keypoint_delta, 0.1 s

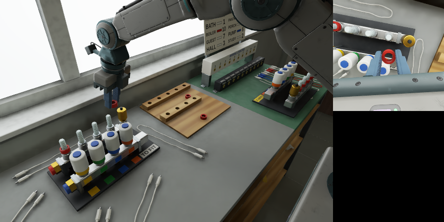R -174 368 572, -19 98 10, 46 0 89, 27. Base. Camera 571, 0 58 82, 100 0 0

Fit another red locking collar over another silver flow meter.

R448502469501500500493501494 B500500500
